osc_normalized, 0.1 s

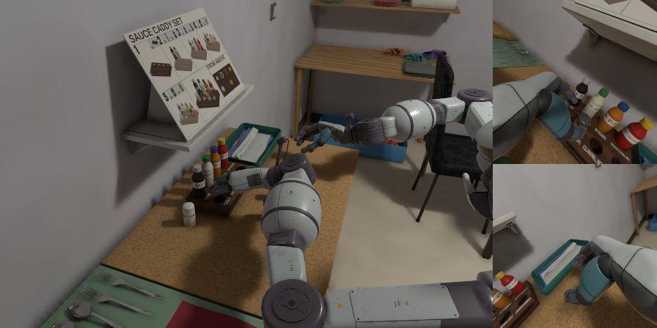R 715 -408 95, 74 42 -53, 50 -87 1, 58, tips 21 19 153, 30 97 155, 6 97 154. L 878 -90 95, 65 -50 -56, -62 -78 -2, 57, tips 21 -19 153, 30 -97 154, 5 -97 155. Base. Camera 487 792 768, 30 -79 -53, -94 -35 0

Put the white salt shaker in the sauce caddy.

[0.000, 0.000, 0.000, 0.000, 0.000, 0.000, 0.03, 0.000, 0.000, 0.000, 0.000, 0.000, 0.000, 0.000, 0.000, 0.000, -0.002, 0.099, 0.031, -0.005, -0.007, -0.022, 0.02, 0.000, 0.000, 0.000, 0.000, 0.000, 0.000, 0.000, 0.000, 0.000, 0.000, 0.000, 0.000]
